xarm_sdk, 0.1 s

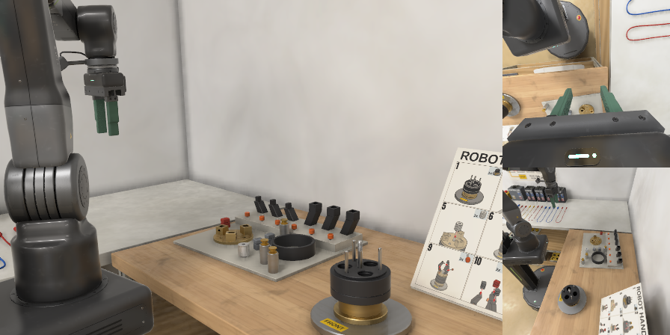R 293 165 325, 0 1 -100, 18 98 1, 54. Base. Camera -394 -896 466, 72 67 -19, 67 -74 -4
arm.set_servo_cartesian([293.1, 165.3, 325.1, 179.5, -0.3, 169.5])
arm.set_gripper_position(415)
base.move(0.0, 0.0, 0.0)

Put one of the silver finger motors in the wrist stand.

arm.set_servo_cartesian([321.6, 117.6, 304.0, 180.0, -0.1, 164.0])
arm.set_gripper_position(206)
base.move(-0.2, -0.2, 0.0)
